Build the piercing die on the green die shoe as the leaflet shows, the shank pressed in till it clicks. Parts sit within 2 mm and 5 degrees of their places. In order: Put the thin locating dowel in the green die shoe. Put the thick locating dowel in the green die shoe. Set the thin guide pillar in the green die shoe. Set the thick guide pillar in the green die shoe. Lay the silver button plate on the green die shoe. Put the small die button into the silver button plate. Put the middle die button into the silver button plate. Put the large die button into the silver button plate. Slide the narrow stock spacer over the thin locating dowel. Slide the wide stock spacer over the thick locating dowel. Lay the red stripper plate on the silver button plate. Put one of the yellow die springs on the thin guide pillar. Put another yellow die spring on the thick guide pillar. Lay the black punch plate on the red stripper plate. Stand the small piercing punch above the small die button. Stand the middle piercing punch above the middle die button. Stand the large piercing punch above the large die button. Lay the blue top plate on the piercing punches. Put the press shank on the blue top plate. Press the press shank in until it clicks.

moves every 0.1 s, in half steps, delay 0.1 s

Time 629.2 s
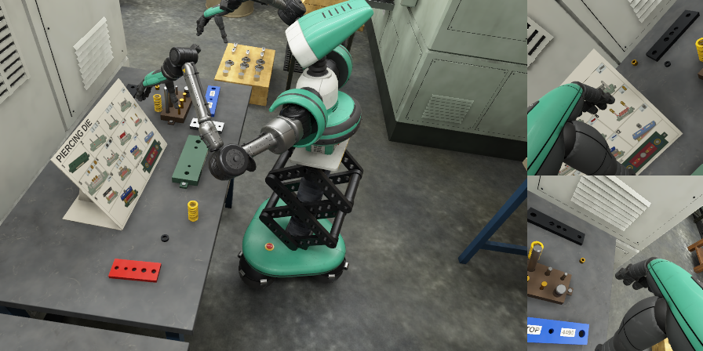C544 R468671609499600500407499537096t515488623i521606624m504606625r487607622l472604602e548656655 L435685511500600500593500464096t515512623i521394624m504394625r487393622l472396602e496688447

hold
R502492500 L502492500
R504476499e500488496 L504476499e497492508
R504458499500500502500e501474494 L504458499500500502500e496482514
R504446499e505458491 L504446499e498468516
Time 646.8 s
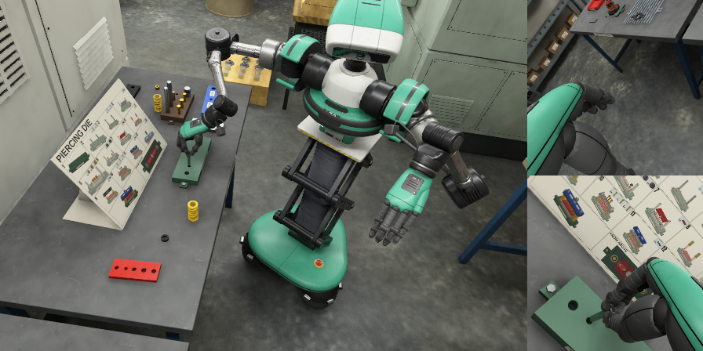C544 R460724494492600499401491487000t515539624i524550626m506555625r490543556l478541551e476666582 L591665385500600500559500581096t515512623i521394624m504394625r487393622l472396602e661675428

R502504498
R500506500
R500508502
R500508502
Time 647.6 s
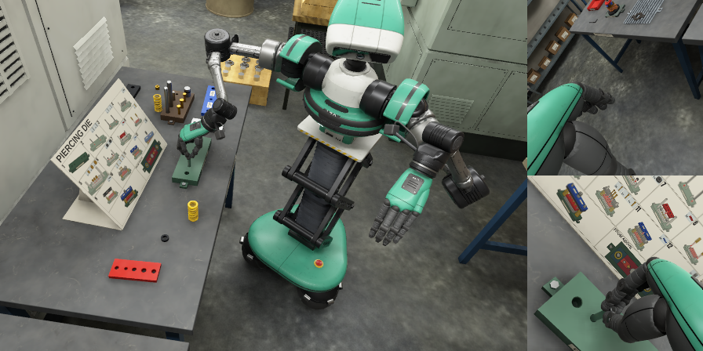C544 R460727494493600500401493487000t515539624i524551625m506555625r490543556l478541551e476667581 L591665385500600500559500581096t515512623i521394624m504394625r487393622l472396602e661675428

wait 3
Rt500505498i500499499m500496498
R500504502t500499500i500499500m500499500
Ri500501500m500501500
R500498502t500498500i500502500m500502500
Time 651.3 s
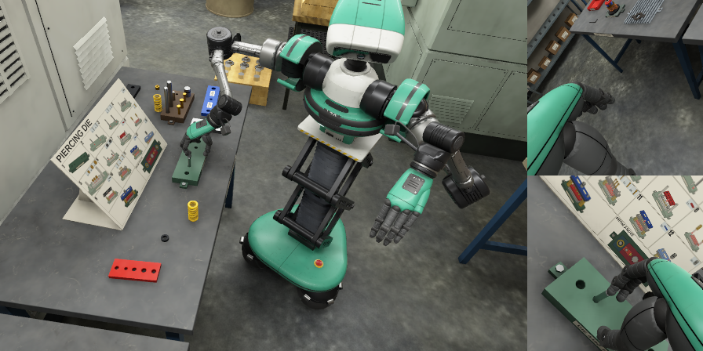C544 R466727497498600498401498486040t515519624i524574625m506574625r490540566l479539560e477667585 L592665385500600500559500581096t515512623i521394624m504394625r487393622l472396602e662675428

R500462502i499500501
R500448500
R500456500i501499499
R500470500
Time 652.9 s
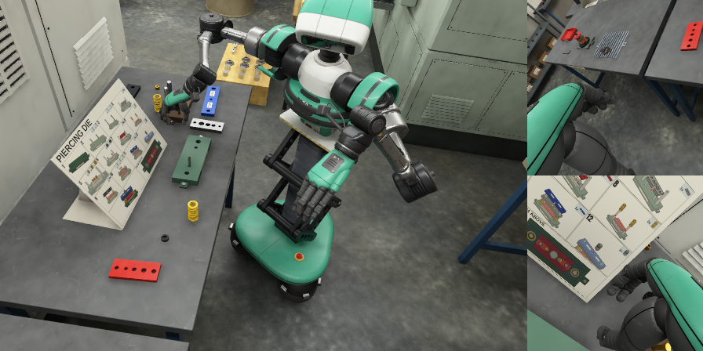C544 R440717532500600500400500504040t515519624i524574625m506574625r490540566l479539560e468665613 L543665400500600500572500570096t515512623i521394624m504394625r487393622l472396602e626675429

B505465463
B503480478
hold
hold
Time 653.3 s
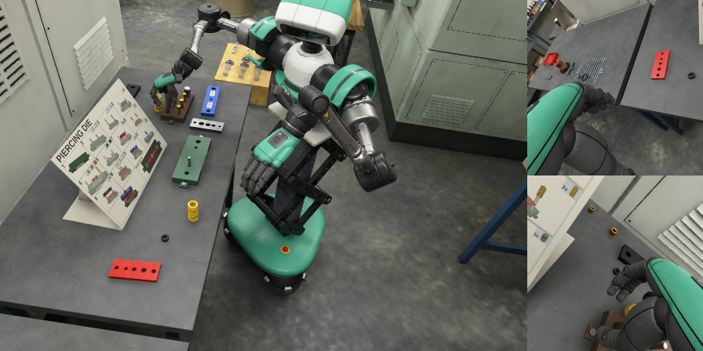C544 R429717555500600499401500513040t515519624i524574625m506574625r490540566l479539560e464665635 L519664413501600500578500562096t515512623i521394624m504394625r487393622l472396602e600675434

hold
hold
hold
hold
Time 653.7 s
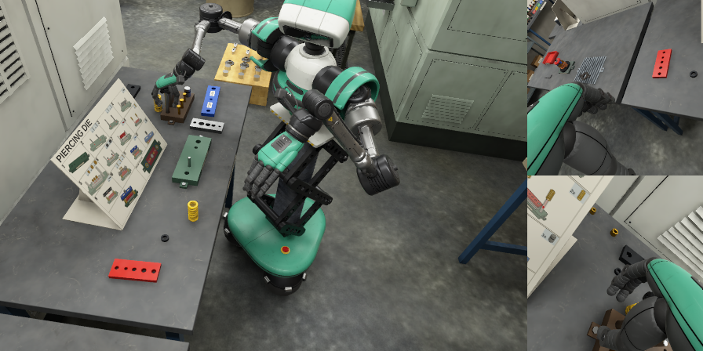C544 R430716552500600500401500513040t515519624i524574625m506574625r490540566l479539560e464665635 L521665411500600500578500563096t515512623i521394624m504394625r487393622l472396602e600675434

hold
hold
hold
hold
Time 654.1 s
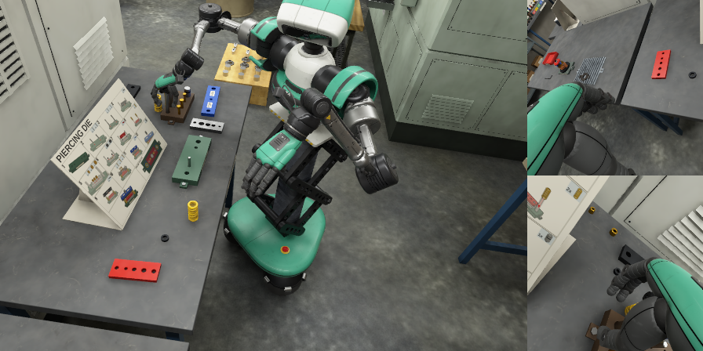C544 R430717553500600500401500513040t515519624i524574625m506574625r490540566l479539560e464665635 L521665411500600500578500563096t515512623i521394624m504394625r487393622l472396602e600675434

R499484510498496500500
R499464522498492502500t501513498i499495499m500494498r500500499l500500499
R501446544494484503500t500502500i500499500m500498500r500500501l501500500
R502438563492476503500t501510499i499496500m500495499r500500499
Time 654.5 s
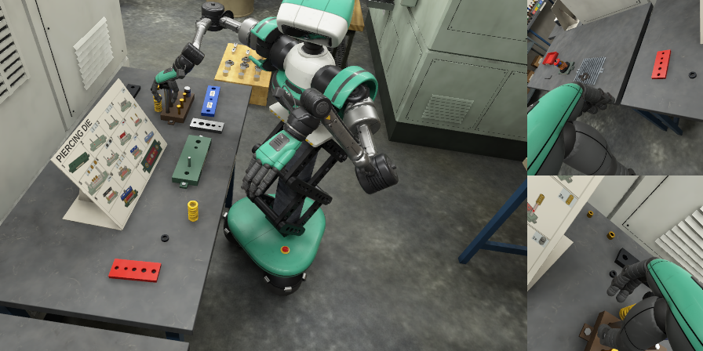C544 R430712556499600499400499509032t515525623i524572625m506572624r490540565l478539559e466664638 L521665411500600500578500563096t515512623i521394624m504394625r487393622l472396602e600675434

R503438575490472503500t502524493i499487498m499488497r500500498l500500498
R502446581488470503500t500501500i500499500m500499500r499500500l499500500
R500462583486470502500t499491502i501503501m500504502r500500501l500500501
R498480580486470502500e620524557
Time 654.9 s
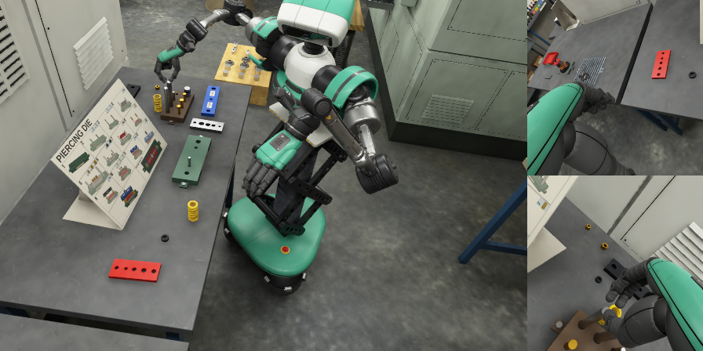C544 R430699572498599490401496488014t516536621i523566624m506566623r490540565l478539559e486664656 L521665411500600500578500563096t515512623i521394624m504394625r487393622l472396602e600675434

R498502580488468503500i500503501e614530540
R498524580488468503500m500501500
R498550568490474501500
R498572550492480501500t500499500e558512507
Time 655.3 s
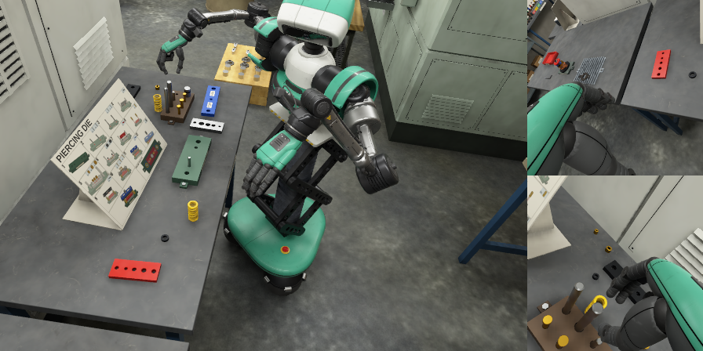C544 R430701589499598480406492467033t515523625i524571626m506572626r490540566l479539560e511669665 L521665411500600500578500563096t515512623i521394624m504394625r487393622l472396602e600675434

R500582530e534512502
R500578514498496500500e514508500
R500560504
R500538500
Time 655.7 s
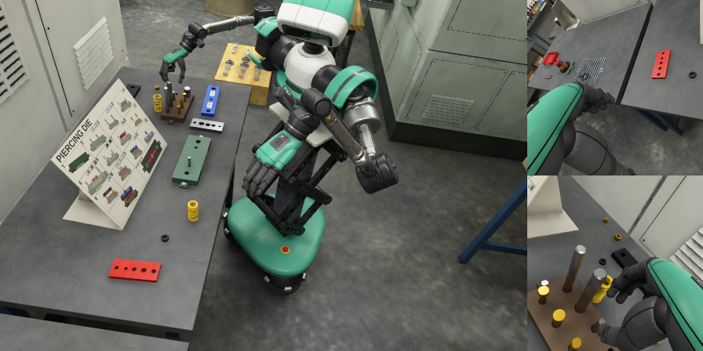C544 R430718595501597477409491460034t515522624i523571626m506572625r490540566l479539560e520672666 L521665411500600500578500563096t515512623i521394624m504394625r487393622l472396602e600675434

R500516498
R502504500
hold
hold
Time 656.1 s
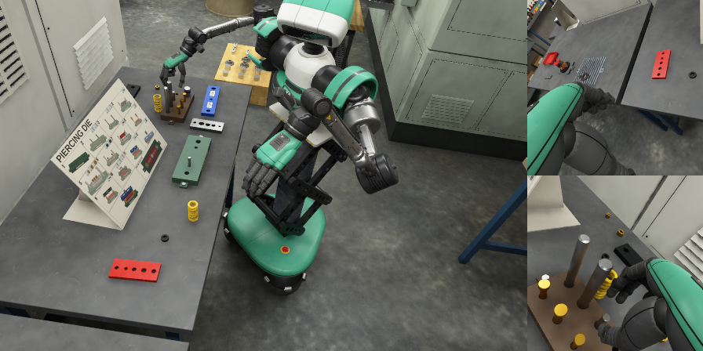C544 R430722595501597477409491460034t515522624i523571626m506572625r490540566l479539560e519671666 L521665411500600500578500563096t515512623i521394624m504394625r487393622l472396602e600675434

R498510504t500503500i500497500m500497500
R495520509t500506500i500494500m500495500
R495530507m500495500
R498534504t500505500i500494500m500495500e496504500
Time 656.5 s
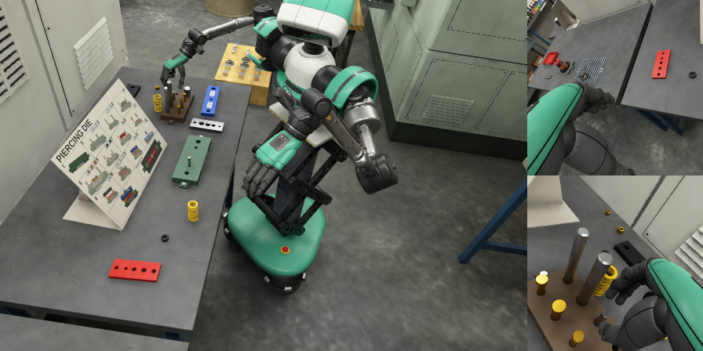C544 R430725596501597477409491460027t515526625i524567626m506568625r490540566l479539560e519671666 L521665411500600500578500563096t515512623i521394624m504394625r487393622l472396602e600675434

R500530500t500505500i500494500m500495500e498508500
R500522500i500494500m500495500
Rt500504500i500494500m500495500
R502504500t500505500i500494500m500495500
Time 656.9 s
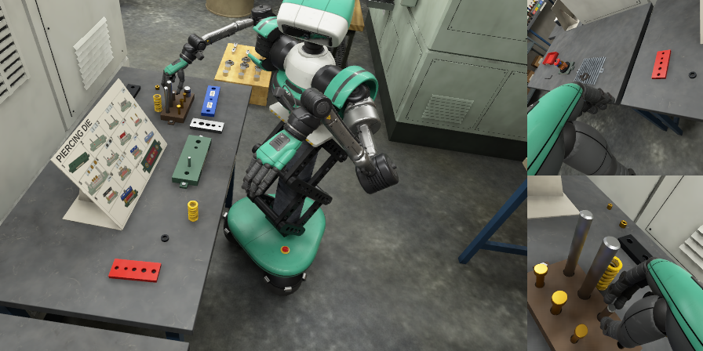C544 R430731596501597477409491460015t515531625i524561626m506562626r490540566l479539560e519672666 L521665411500600500578500563096t515512623i521394624m504394625r487393622l472396602e600675434

Rt500505500i500494500m500495500
Rt500505500i500493500m500494500
Rt500505500i500496500m500499500
Rt500502499i500497499m500498499
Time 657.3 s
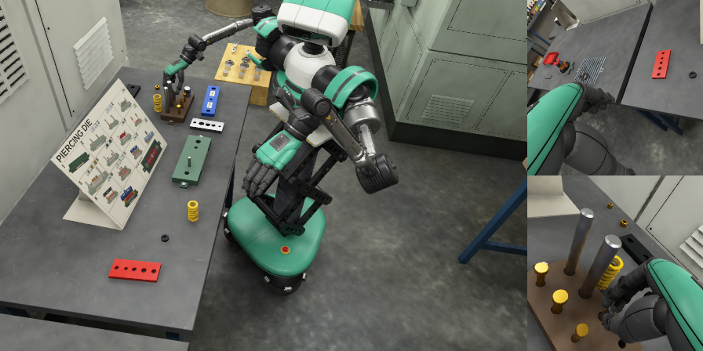C544 R430731596501597477409491460005t515536625i524555627m506557626r490540566l479539560e519672666 L521665411500600500578500563096t515512623i521394624m504394625r487393622l472396602e600675434

Rt500507497i499496497m500496497r500500499l500500499
Rt501510496i498495497m500493496r500500497l500500497
Rt501508497i499497498m500494497l501500497
Ri499497499r500500497
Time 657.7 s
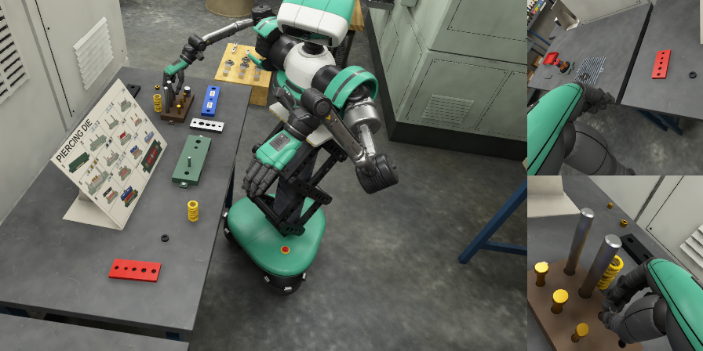C544 R430731596501597477409491460002t515538624i523552625m506558625r490540564l479539558e519672666 L521665411500600500578500563096t515512623i521394624m504394625r487393622l472396602e600675434

R500498500t500507498r500500497l501501497
R500492500
R500484500i499496499r500500497
R502474500r500500497l500500498
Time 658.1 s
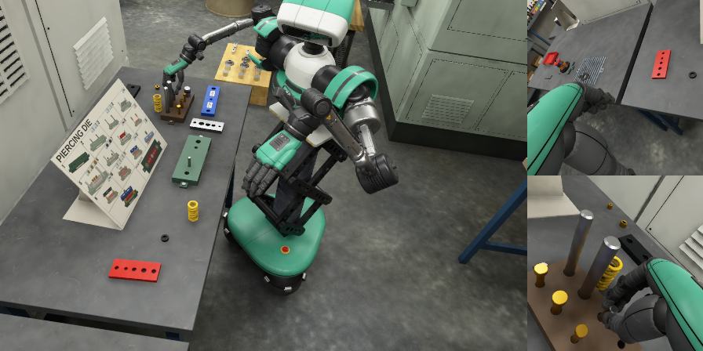C544 R430730596501597478409491460002t515538624i524553625m506557625r490540561l479540555e519672666 L521665411500600500578500563096t515512623i521394624m504394625r487393622l472396602e600675434

R502462500
R500436500t501509498r500501497l500500498e508500501
R500410500t501510496i499496498l500501498e506500501
R500396500t501511496i499495498m499493497e498500500
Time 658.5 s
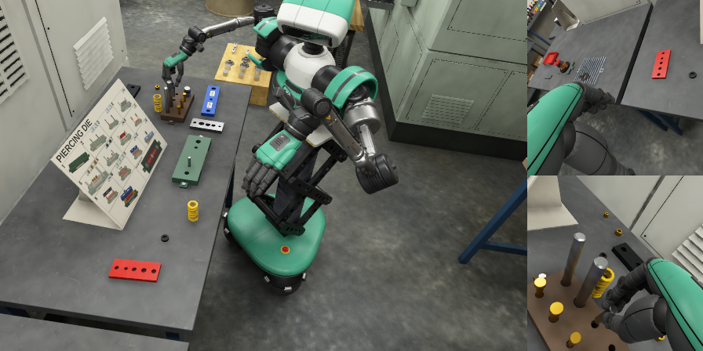C544 R430719596500597478409491460002t515538624i524552625m506557625r490541558l479540553e520671666 L521665411500600500578500563096t515512623i521394624m504394625r487393622l472396602e600675434

R502396496500498500500t501511496r499501499e488498499
R511404479500492500500l500501499e476500497
R519418458500486500500i498495498r499501499e464500496
R529448431500480498500
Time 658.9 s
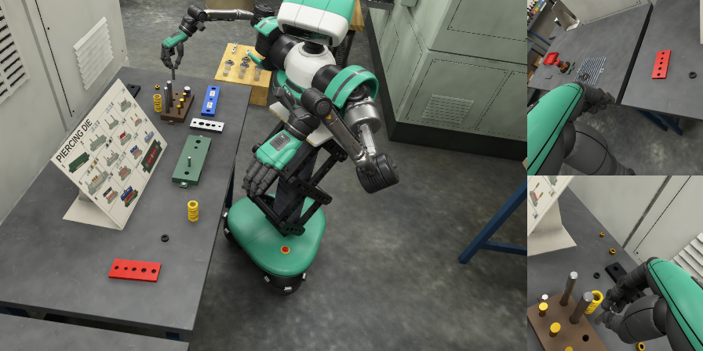C544 R431698593501597478410491457001t515538624i524552625m506557625r490542557l478541551e518671666 L521665411500600500578500563096t515512623i521394624m504394625r487393622l472396602e600675434

R537476414500474500500
R542502406500472500500
R542512406500472500500e445496487
R541518408500472500500
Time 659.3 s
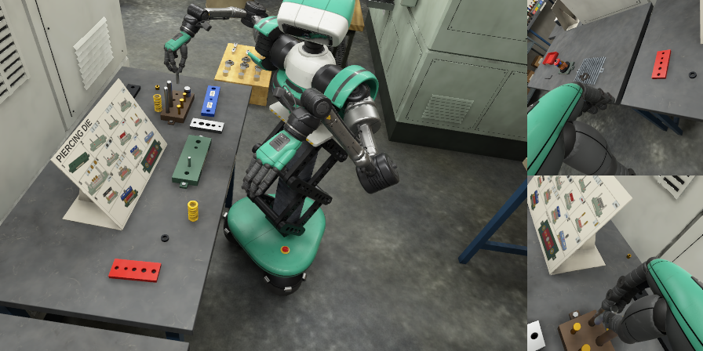C544 R439694574505598479420492441001t515538624i524552625m505557625r490542556l478542551e508669665 L521665411500600500578500563096t515512623i521394624m504394625r487393622l472396602e600675435

R541518408498472500500
R542518406498472498500
R542518406498472500500
R541518408500472500500
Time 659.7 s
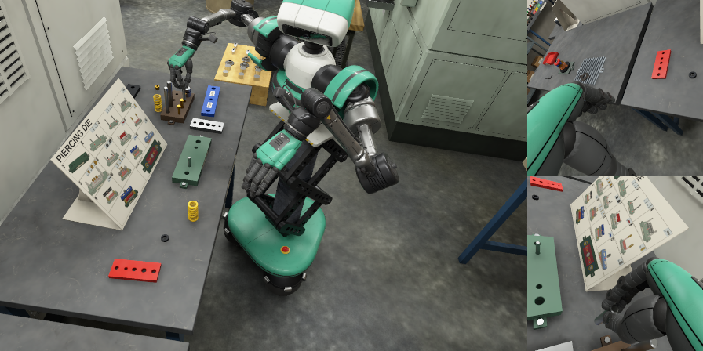C544 R448698554510597480434492425001t515538624i524552625m505557625r490542556l478542551e494666660 L521665411500600500578500563096t515512623i521394624m504394625r487393622l472396602e600675434

R541520408500474500500
R539524408498474500500
R539530412498474500500
R536546420498476500500
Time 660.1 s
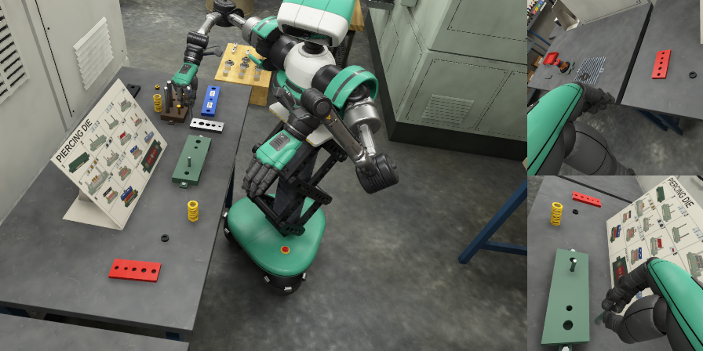C544 R457703534514597483451492413001t515538624i524552625m505557625r490542556l478542551e476663649 L521665411500600500578500563096t515512623i521394624m504394625r487393622l472396602e600675434

R531562431498480502500
R520574454498486502500
R511576477
R503562494500498500500
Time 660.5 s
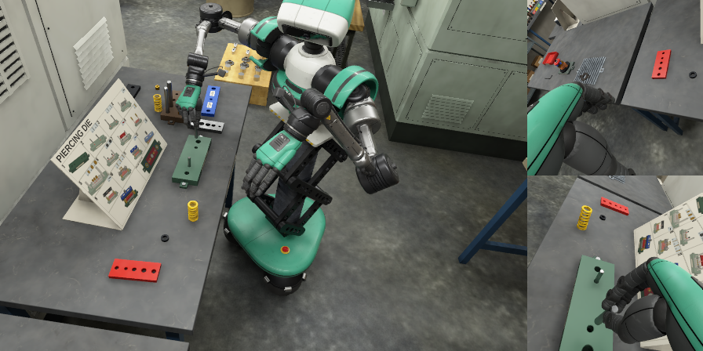C544 R462717521516597485463492408001t515538624i524552625m505557625r490542556l478542551e465665636 L521665411500600500578500563096t515512623i521394624m504394625r487393622l472396602e600675434

R500542500
R498520502
hold
hold
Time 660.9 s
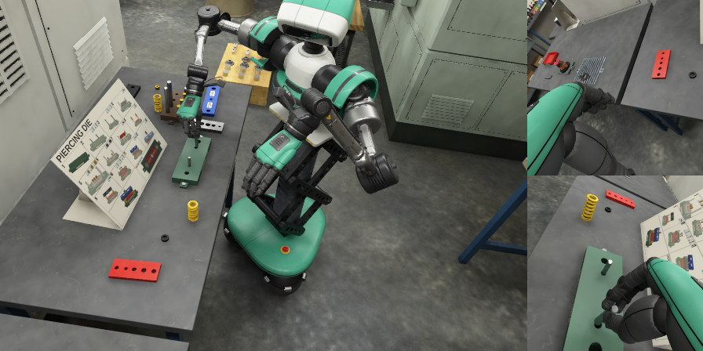C544 R462724520516597485463492407001t515538624i524552625m505557625r490542556l478542551e464667634 L521665411500600500578500563096t515512623i521394624m504394625r487393622l472396602e600675434

hold
hold
R500500500501500504500
R502500500503500508500
R502500500503500508500
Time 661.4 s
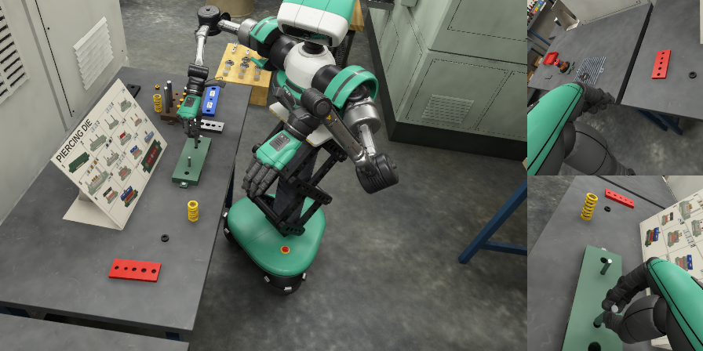C544 R462725520514598485463491407001t515538624i524552625m505557625r490542556l478542551e464667634 L521665411500600500578500563096t515512623i521394624m504394625r487393622l472396602e600675434

R502502500503500508500
R502504500
R502504500e497492494
R500506500e497492494
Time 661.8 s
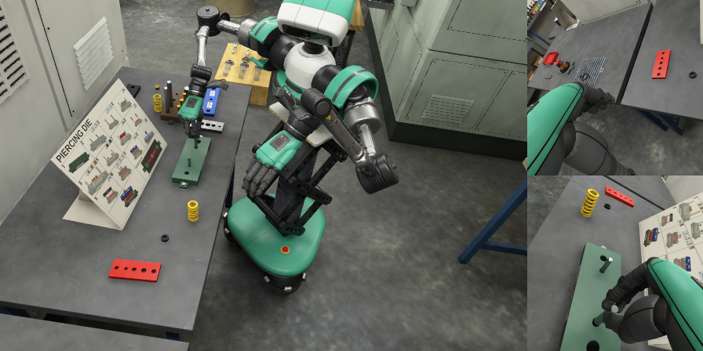C544 R462725521510599487464491407001t515538624i524552625m505557625r490542556l478542551e463667634 L521665411500600500578500563096t515512623i521394624m504394625r487393622l472396602e600675434

R500506500e499498496
R500510500e500504500
R500510500
R500510502
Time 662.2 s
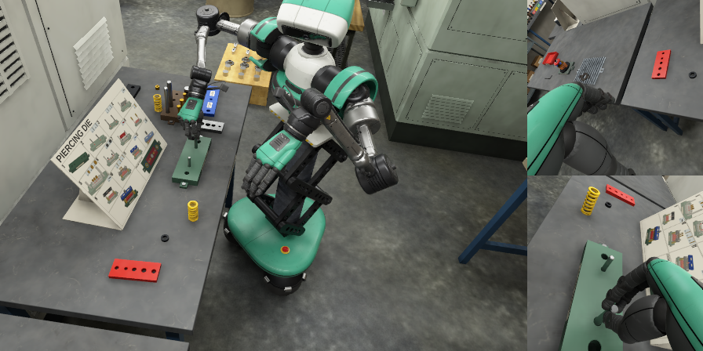C544 R462727520510599487464491407001t515538624i524552625m505557625r490542556l478542551e463667633 L521665411500600500578500563096t515512623i521394624m504394625r487393622l472396602e600675434

R500510502
hold
hold
hold
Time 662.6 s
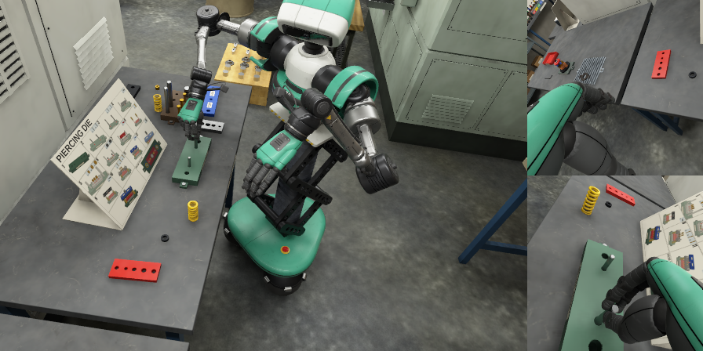C544 R462728520510599487464491407001t515538624i524552625m505557625r490542556l478542551e463667633 L521665411500600500578500563096t515512623i521394624m504394625r487393622l472396602e600675434

Rt501508497i499497499m500494497r500501500
Rt500503499i500499499m500498499
R500504500t500499500i500501500m500501500r500499500
R500498502t500499500i500501500r500499500
R501482504502500500500t500498500i500502500m500502500
R501464508506502503500t500498500i500503500m500502500
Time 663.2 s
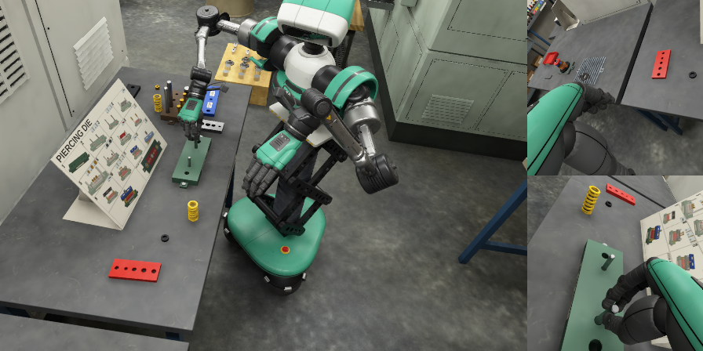C544 R462727521510599487464492407004t515537624i524553625m505559625r490542556l478542551e463667633 L521665411500600500578500563096t515512623i521394624m504394625r487393622l472396602e600675434

R501460522513502510500t500494500i500508500m500506500r500500501l500499501
R502472534518500516500t500488500i500515500m500511500r500498503
R503492529516500514500t500484500i500518500m501515500r500499506l501498505
R502510518511500507500t500488500m501510500r500499504l501499504
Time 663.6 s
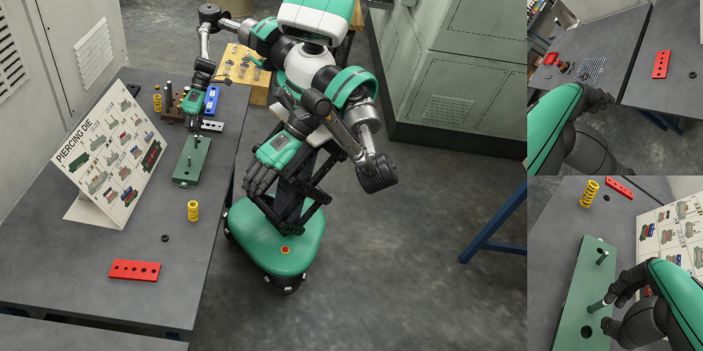C544 R462720526502600497463497407022t515528624i524564625m505567625r490540558l478541552e464665635 L521665411500600500578500563096t515512623i521394624m504394625r487393622l472396602e600675434

R499512508r500500503l501498504
R500506502r500500502l501498503
Rr500500502
Rr500500502l500500502
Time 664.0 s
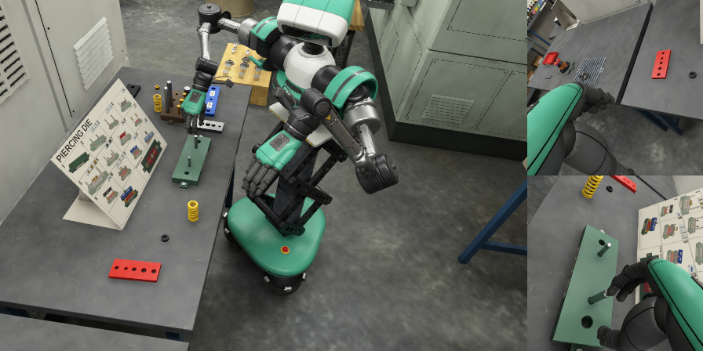C544 R462722528500600500463500407040t515519624i524574625m506575625r490540563l479538557e464665635 L521665411500600500578500563096t515512623i521394624m504394625r487393622l472396602e600675434

Rr500500502
R500500500r500500502
R500504500r500500502l500501501
R502510500
R502516498
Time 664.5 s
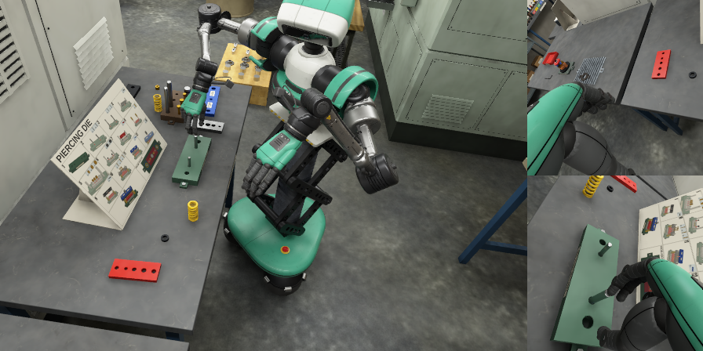C544 R462723528500600500463500407040t515519624i524574625m506575625r490540566l478539559e464665635 L521665411500600500578500563096t515512623i521394624m504394625r487393622l472396602e600675434

R502518498i500500501
R502524502i500502501
R500528502
R500530502i500504501
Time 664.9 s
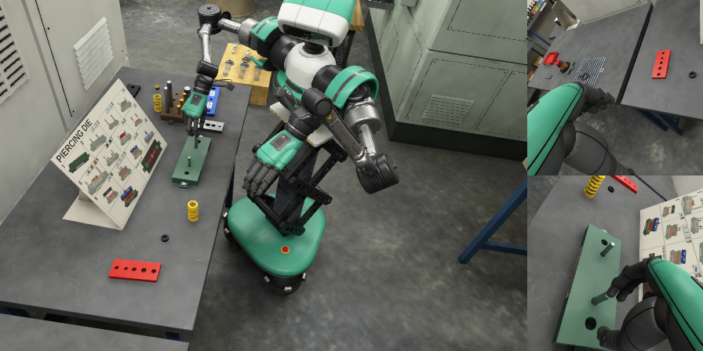C544 R463725527499600498464498407039t515519624i523571624m506575625r490540566l478539559e464666634 L521665411500600500578500563096t515512623i521394624m504394625r487393622l472396602e600675434

R500526504i500504502
Ri500504502
hold
Ri501505501
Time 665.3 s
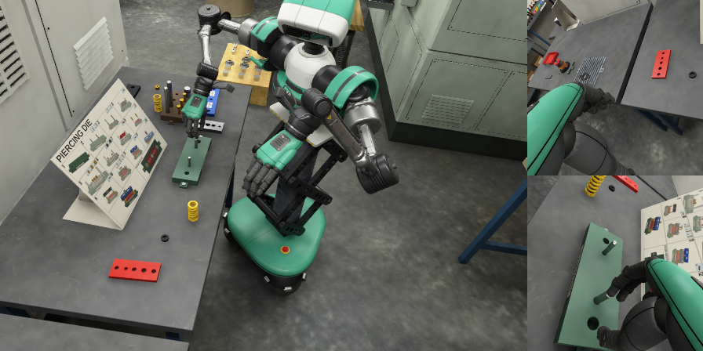C544 R463727527499600498464498407040t515519624i523573625m506575625r490540566l478539559e464666634 L521665411500600500578500563096t515512623i521394624m504394625r487393622l472396602e600675434

R500514502t500501501i501502501m500499500
R500496502t500505500i500498500m500497500
R497476506t501512498i500494499m500494498r500500498l501500498
R484448518502506500500t500501500i500499499m500499500r500501500l501500500
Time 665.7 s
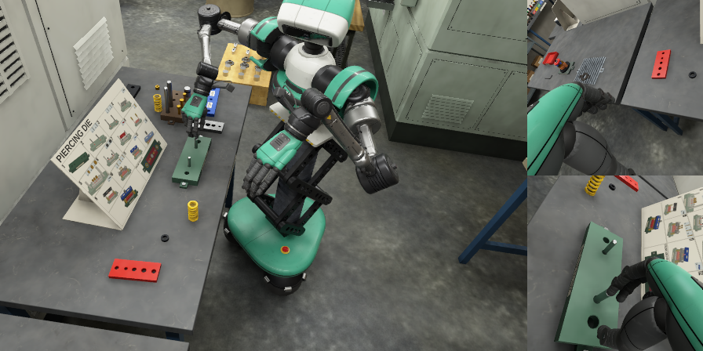C544 R463726527500600499463499407036t515521624i524573626m506573625r490540566l478539559e464666634 L521665411500600500578500563096t515512623i521394624m504394625r487393622l472396602e600675434

R471432537500514500500t500497501i500502500m500502501l500500501
R457440557500518500500m500503501r500500501
R447454568500522500500
R441464571500524500500t500499500
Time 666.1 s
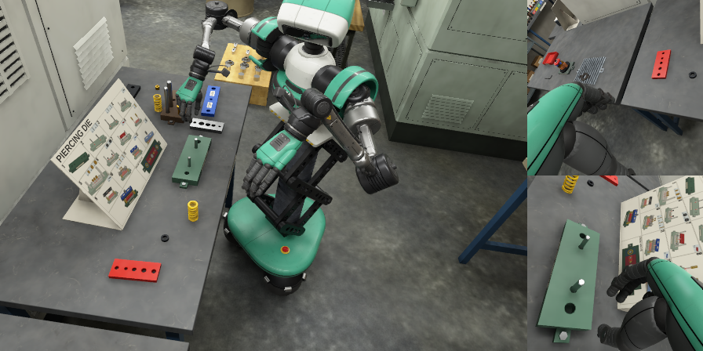C544 R456714537500600499454499411037t515521625i524573625m506573625r490540566l478539560e470664642 L521665411500600500578500563096t515512623i521394624m504394625r487393622l472396602e600675434

R439470571500524502500
R439470571500524502500
R441470573500526500500e546510538
R441470573498526500500e545514530
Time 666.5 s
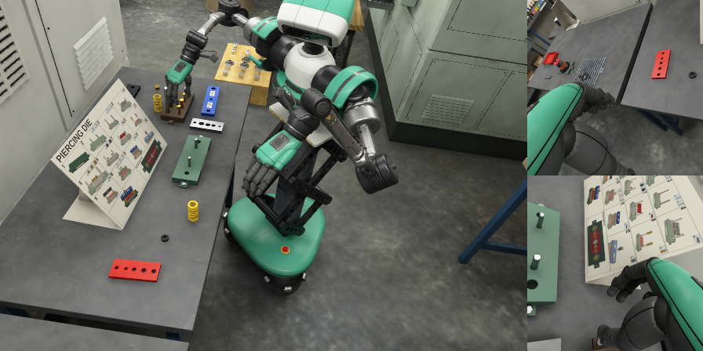C544 R443707553499600498438498421037t515521625i523573625m506573625r490540566l478539560e481664653 L521665411500600500578500563096t515512623i521394624m504394625r487393622l472396602e600675434

R441470571498524502500
R443474568500522502500
R451480558500520502500
R467496540502514500500
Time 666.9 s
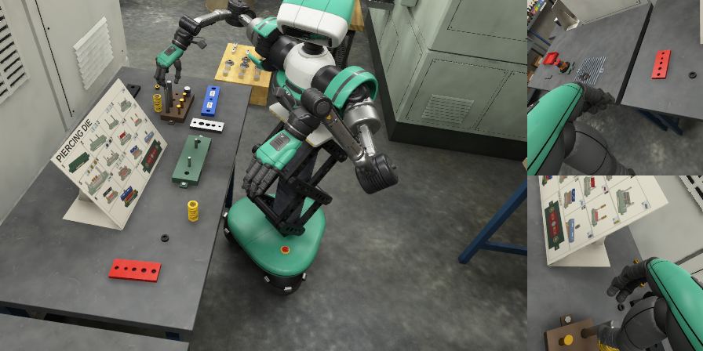C544 R431701568498600497425496434037t515521625i523573625m506573625r490540566l478539560e490666658 L521665411500600500578500563096t515512623i521394624m504394625r487393622l472396602e600675434

R483508522502508500500
R493510507
hold
hold
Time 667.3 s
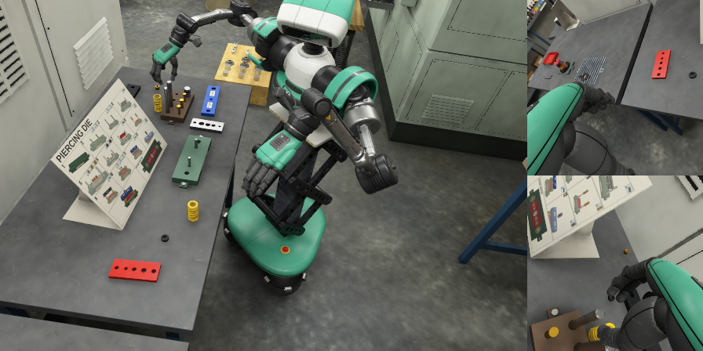C544 R427702572498600498422497437037t515521625i523573625m506573625r490540566l478539560e493666659 L521665411500600500578500563096t515512623i521394624m504394625r487393622l472396602e600675434

hold
R500516500t500506500i500495500m500495500
R498534500
R498544500i500495500m500495500e504504502
R500548500t500505500i500495500m500495500e504506502
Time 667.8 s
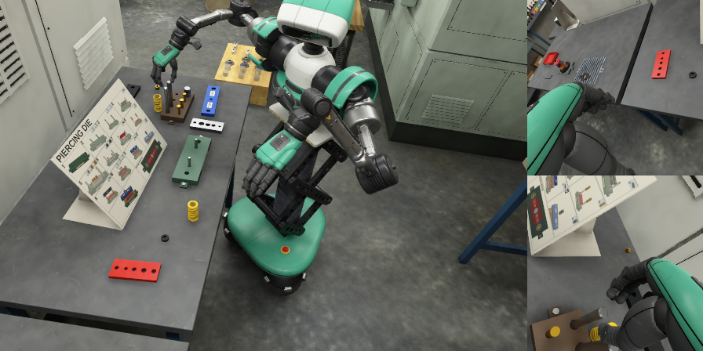C544 R427705572497600498422497437030t515525625i524570625m506570625r490540566l478539560e493666659 L521665411500600500578500563096t515512623i521394624m504394625r487393622l472396602e600675434

R500548500t500505500i500495500m500495500e502506502
R500546500t500505500i500495500m500495500
R500540500t500505500i500495500m500495500
R502534500t500505500i500495500m500495500
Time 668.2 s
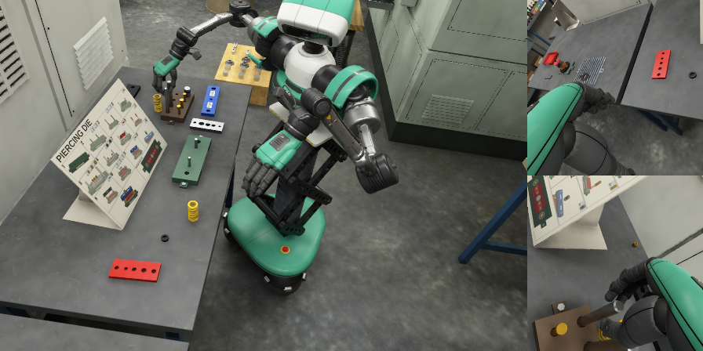C544 R427717572498600498422497437017t515531625i524564626m506563625r490540566l478539560e493667660 L521665411500600500578500563096t515512623i521394624m504394625r487393622l472396602e600675434

R500518500t500505500i500495500m500495500
Rt500505500i500494500m500495500
Rt500502500i500499500m500499500
Rt500506498i499498499m500498499r500500499l501500499
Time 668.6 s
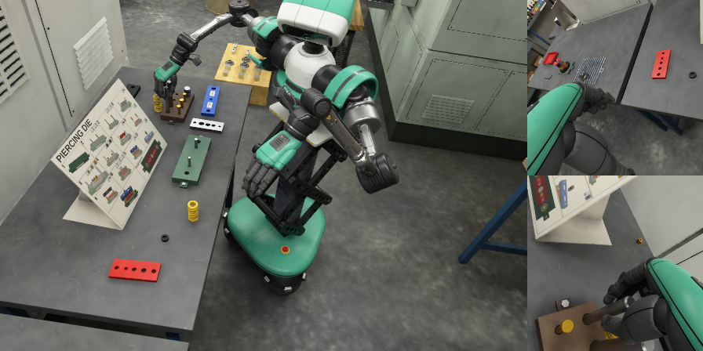C544 R427720572497600498422497437010t515534625i524559626m506559626r490540566l478539560e493666660 L521665411500600500578500563096t515512623i521394624m504394625r487393622l472396602e600675434

Rt501511496i499496498m500496498r500500497l501500497
Rt501513495i499494497m500495497
Rt501511496i499494498r500500497
Rt501512496i499493498m499493497r500500497l501500497
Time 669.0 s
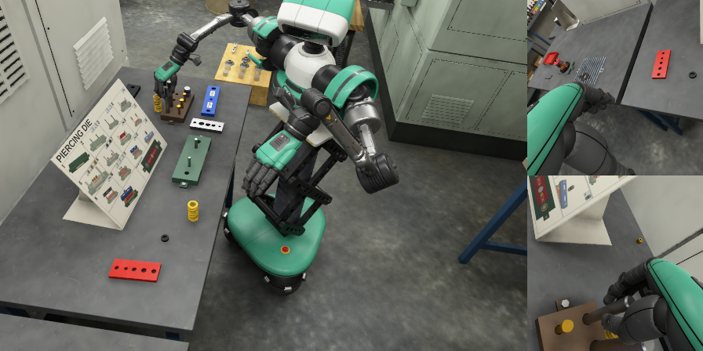C544 R427720572497600498422497437008t515536624i524559625m507559625r490540563l479539557e493666660 L521665411500600500578500563096t515512623i521394624m504394625r487393622l472396602e600675434

hold
Rr500500497
Rm500494498r500500497l500500498
hold
